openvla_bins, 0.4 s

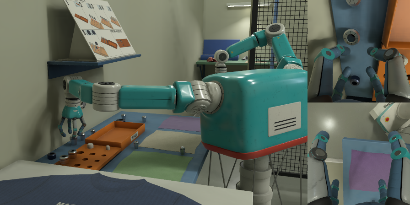R 359 -35 1733, 1 98 22, -84 13 -53, 126, tips 0 -73 123, 72 0 123, 0 72 123, -72 0 123. L -348 132 1358, -9 96 25, 89 -4 46, 46, tips 0 30 124, 30 0 123, 0 -30 123, -30 0 124. Base. Camera 488, -1 -98 -22

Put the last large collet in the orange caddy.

128 128 128 128 128 128 255 128 128 128 128 128 128 128 128 128 128 128 128 125 125 153 128 128 128 94 128 128 128 128 128 128 128 128 128 128 128 128 128 128 128
